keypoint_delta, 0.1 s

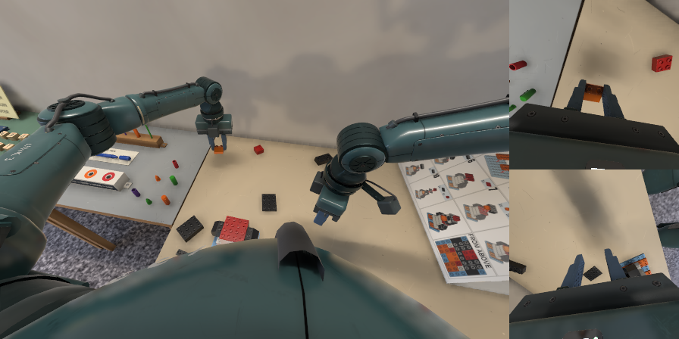R 161 410 213, 0 100 0, -49 0 -87, 39. L -129 471 506, 0 100 -1, 100 0 3, 31. Base. Head 10 50. Camera 560, 0 77 64, 100 0 0

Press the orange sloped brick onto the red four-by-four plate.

R500500500 L500500500469500499530500500 B484497499
